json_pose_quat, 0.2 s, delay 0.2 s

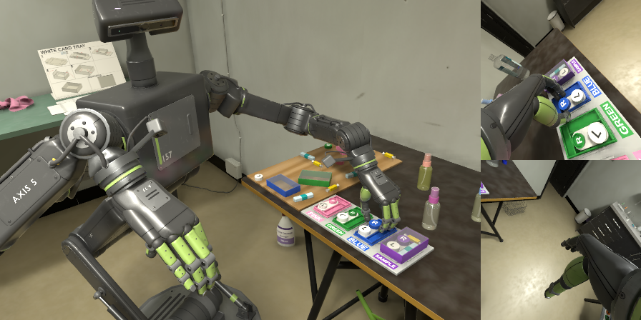R 380 -328 249, 0 0 -100, 100 0 0, 96, tips 15 -12 123, 21 106 124, 4 106 125, -13 107 122, -28 104 102. L 543 193 32, -1 0 -100, -90 44 1, 34, tips 15 -22 124, 24 -71 125, 6 -71 125, -9 -40 65, -21 -39 59. Base. Camera 709 -628 620, -51 74 -44, 84 53 -8
{"right": {"position": [0.380, -0.328, 0.249], "rotation": [0.001, -0.707, -0.707, 0.000], "gripper": 0.096, "thumb": [0.015, -0.012, 0.123], "index": [0.021, 0.106, 0.124], "middle": [0.004, 0.106, 0.125], "ring": [-0.013, 0.107, 0.122], "little": [-0.028, 0.104, 0.102]}, "left": {"position": [0.543, 0.193, 0.032], "rotation": [0.002, 0.530, -0.848, -0.003], "gripper": 0.034, "thumb": [0.015, -0.022, 0.124], "index": [0.024, -0.071, 0.125], "middle": [0.006, -0.071, 0.125], "ring": [-0.009, -0.040, 0.065], "little": [-0.021, -0.039, 0.059]}, "base": [0.000, 0.000, 0.000]}

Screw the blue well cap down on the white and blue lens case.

{"right": {"position": [0.381, -0.328, 0.248]}, "left": {"rotation": [0.001, 0.819, -0.574, -0.001], "index": [0.024, -0.072, 0.125], "ring": [-0.009, -0.040, 0.066], "little": [-0.021, -0.039, 0.060]}}
